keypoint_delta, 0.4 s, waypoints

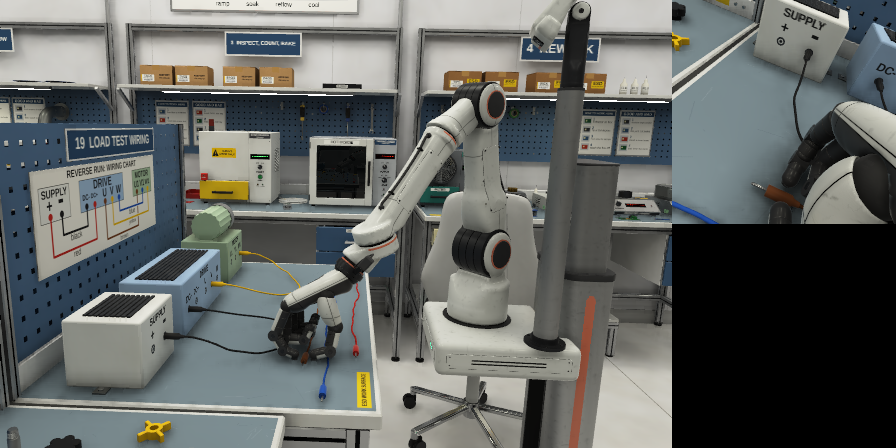R -54 470 962, -3 96 -27, -100 0 9, 8, tips 25 46 154, 25 88 156, 9 62 105, -14 57 94, -30 56 85. Base. Camera 467, 0 19 98, 100 -2 0

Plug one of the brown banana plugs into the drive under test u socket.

R500504500505500500496500501t499498501i500500500m500500499r500501499l500500500
